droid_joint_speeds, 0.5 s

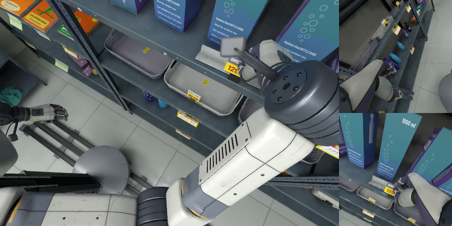R joints 63 52 -11 76 72 -95 2, 608 -436 1415, 5 32 -95, 98 15 10, 0, tips 21 60 112, 20 69 126, 4 69 125, -12 69 122, -28 71 109. L joints -52 19 -14 124 9 -28 -19, 198 140 915, 12 0 -99, -82 56 -10, 41, tips 15 -19 124, 21 -75 126, 4 -74 125, -12 -75 122, -27 -77 109. Torso joints 941. Base. Camera 345 -461 1767, 25 23 -94, 64 -77 -2

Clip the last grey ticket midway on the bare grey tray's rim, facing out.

[-0.55, -0.02, 0.06, 0.73, -0.10, 0.19, 0.49, 1.00, 0.000, 0.000, 0.000, 0.000, 0.000, 0.000, 0.000, 0.000, 0.000, 0.000, 0.000, 0.000, 0.000, 0.000, 0.000, 0.00, 0.00, 0.00, 0.00, -0.01, 0.00, 0.00, 0.58, 0.000, 0.000, 0.000, 0.000, 0.000, 0.000, 0.000, 0.000, 0.000, 0.000, 0.000, 0.000, 0.000, 0.000, 0.000, 0.000, 0.000, 0.000, 0.000]
